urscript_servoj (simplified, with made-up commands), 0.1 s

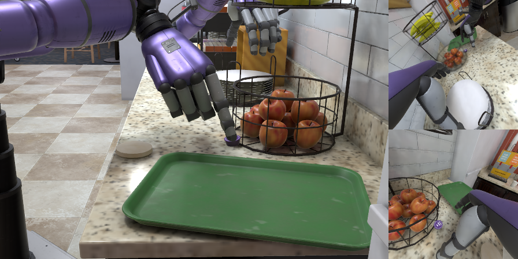R joints 87 -1 -84 90 40 -97 123, 782 193 73, 19 33 -93, 87 -50 0, 122, tips 26 -19 216, 27 182 217, 11 76 130, -17 71 116, -37 68 105. L joints 11 64 32 115 90 -98 -16, 559 662 176, 1 -1 -100, -82 57 -2, 168, tips 25 43 201, 37 -206 201, 7 -207 202, -22 -208 196, -49 -203 164. Torso joints 397. Camera 1374 -618 382, -59 74 -32, 78 63 1
right: servoj([1.5268, -0.0176, -1.4645, 1.5765, 0.6953, -1.6987, 2.1429])
right: rq_move(70)
right: set_thumb([0.026, -0.019, 0.216])
right: set_index([0.027, 0.182, 0.217])
right: set_middle([0.011, 0.076, 0.130])
right: set_ring([-0.017, 0.071, 0.116])
right: set_little([-0.037, 0.068, 0.105])
left: servoj([0.1859, 1.1170, 0.5637, 1.9998, 1.5705, -1.7019, -0.2732])
left: rq_move(0)
left: set_thumb([0.025, 0.043, 0.201])
left: set_index([0.037, -0.206, 0.201])
left: set_middle([0.007, -0.207, 0.202])
left: set_ring([-0.022, -0.208, 0.196])
left: set_little([-0.049, -0.203, 0.164])
set_torso([0.397])

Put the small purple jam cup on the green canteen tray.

right: servoj([1.5229, -0.0248, -1.4679, 1.5623, 0.6905, -1.6908, 2.1405])
right: rq_move(108)
right: set_thumb([0.026, 0.000, 0.218])
right: set_index([0.026, 0.163, 0.219])
right: set_ring([-0.017, 0.070, 0.116])
right: set_little([-0.037, 0.068, 0.104])
left: set_thumb([0.026, 0.043, 0.201])
left: set_middle([0.007, -0.206, 0.203])
left: set_little([-0.049, -0.204, 0.163])
